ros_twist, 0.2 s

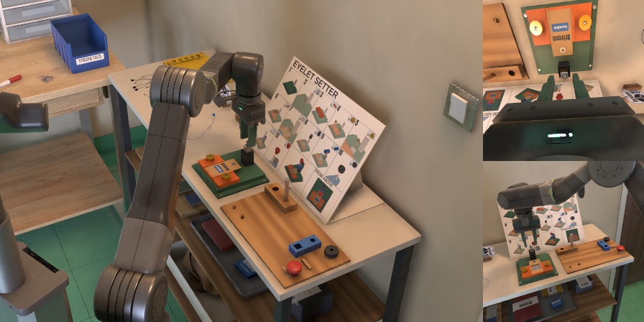R 701 203 108, 0 0 -100, 40 92 0, 35. Base. Camera -493 -709 1136, 63 50 -59, 62 -79 0

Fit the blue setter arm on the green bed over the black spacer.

twist: {linear: {x: -0.048, y: -0.082, z: 0.048}, angular: {x: 0.00, y: 0.00, z: 0.00}}
gripper: {position: 0.046}
cmd_vel: {linear: {x: 0.000, y: 0.000}, angular: {z: 0.00}}
